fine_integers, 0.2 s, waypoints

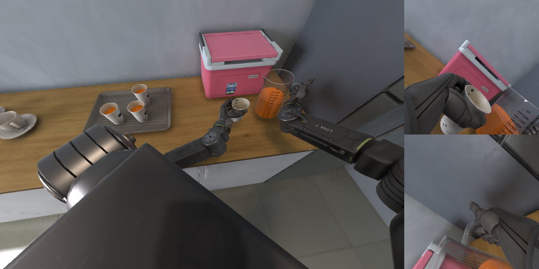R 718 34 186, 69 72 8, 72 -68 -9, 0, tips 51 82 67, 18 35 54, 4 37 52, -10 39 51, -25 41 61. L 509 154 143, 91 -42 -5, -42 -91 0, 52, tips 13 -8 104, 18 -73 105, 3 -72 105, -11 -70 102, -23 -70 92. Camera 110 42 540, 43 32 -84, 60 -80 0
71808,3445,18629,-16688,-6221,-17396,0,5090,8184,6657,1822,3494,5376,377,3719,5205,-1024,3899,5132,-2464,4130,6119,50929,15364,14331,20380,-4439,19308,5199,1349,-751,10420,1773,-7265,10534,323,-7155,10501,-1065,-6954,10226,-2282,-6960,9151

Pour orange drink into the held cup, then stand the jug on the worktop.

71896,3513,20987,-16711,-5989,-17269,0,4891,8268,6615,1884,3629,4907,470,3807,4911,-1021,3889,5093,-2464,4088,6113,50978,15421,14308,20341,-4482,19304,3712,1276,-1682,10412,1768,-6681,10531,329,-6890,10471,-1056,-6819,10215,-2281,-7013,9149
